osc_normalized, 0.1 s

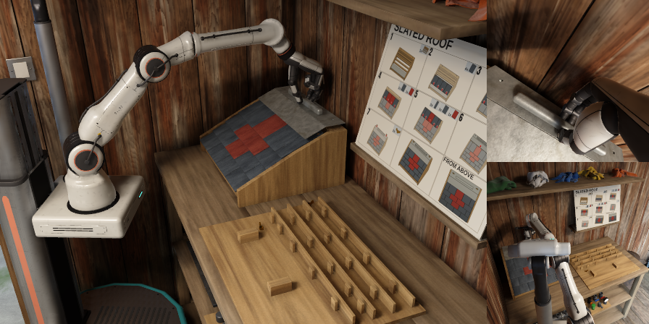R 766 370 247, 0 -1 -100, 92 40 0, 16, tips 22 46 176, 34 84 178, 9 84 178, -14 61 80, -31 59 72. Base. Camera 723 -1441 928, -9 88 -46, 100 8 -4

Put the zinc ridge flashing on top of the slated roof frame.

[-0.002, 0.000, -0.014, 0.000, 0.000, 0.000, 0.98, 0.000, 0.000, 0.000, 0.000, 0.000, 0.000, 0.000, 0.000, 0.000, 0.000, 0.000, 0.000, 0.000, 0.000, 0.000, 0.000, 0.000, 0.000]
